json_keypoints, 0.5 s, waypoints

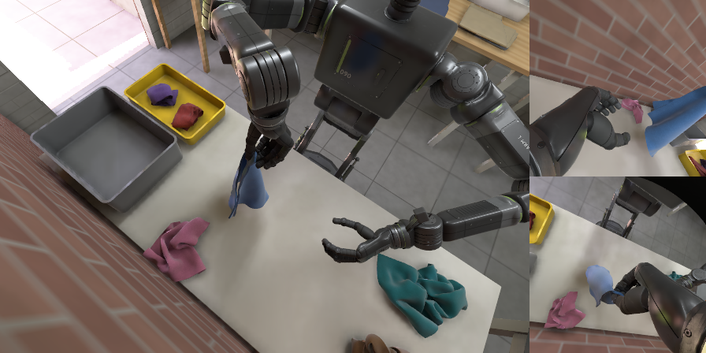R 498 -67 413, 50 -15 -85, -82 24 -52, 0, tips 15 45 122, 17 58 126, 4 52 123, -12 49 122, -27 52 110. L 468 183 241, 10 -93 -36, -99 -10 0, 50, tips 15 -14 125, 22 -79 126, 4 -79 126, -13 -80 122, -27 -82 109. Base. Camera 721 93 892, -38 -20 -90, -59 80 7
{"right": {"points": [438.7, -49.1, 515.4, 506.6, -69.4, 418.0, 490.2, -64.6, 407.6], "thumb": [15.4, 44.8, 122.5], "index": [16.7, 58.1, 125.8], "middle": [4.2, 52.0, 123.4], "ring": [-12.3, 49.4, 121.5], "little": [-27.3, 52.1, 109.5]}, "left": {"points": [456.0, 294.3, 284.6, 432.8, 179.3, 241.5, 502.2, 186.5, 241.3], "thumb": [14.7, -14.4, 124.8], "index": [21.5, -79.0, 125.5], "middle": [3.8, -79.2, 125.8], "ring": [-12.8, -79.7, 121.5], "little": [-27.1, -82.1, 109.4]}, "base": [0.0, 0.0, 0.000]}

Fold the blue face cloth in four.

{"right": {"points": [438.6, -49.1, 515.5, 506.5, -69.4, 418.1, 490.1, -64.6, 407.7], "thumb": [19.4, 72.6, 107.4], "index": [19.4, 37.1, 117.3], "middle": [4.9, 46.3, 120.4], "little": [-27.3, 52.0, 109.5]}, "left": {"points": [456.0, 294.3, 284.7, 432.7, 179.4, 241.5, 502.2, 186.6, 241.4], "thumb": [14.8, -14.7, 124.8], "index": [21.5, -78.6, 125.5], "middle": [3.8, -78.7, 125.8], "ring": [-12.8, -79.4, 121.6], "little": [-27.2, -81.7, 109.3]}, "base": [-0.1, 0.0, 0.000]}
